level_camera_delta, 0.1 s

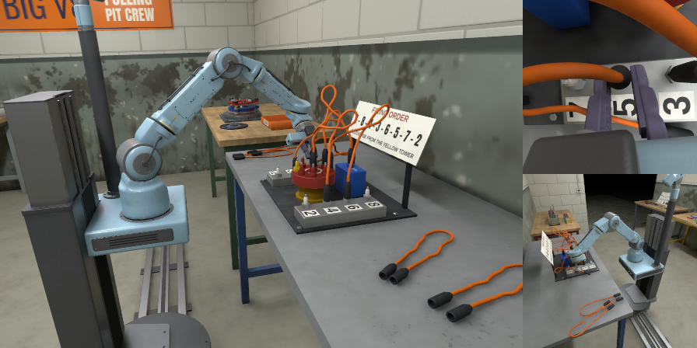R 173 343 1176, 22 72 -66, -95 0 -32, 18. Base. Camera 1297, -1 33 94, 100 3 0

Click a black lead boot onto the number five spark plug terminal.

R500509500500500500482 B500500500
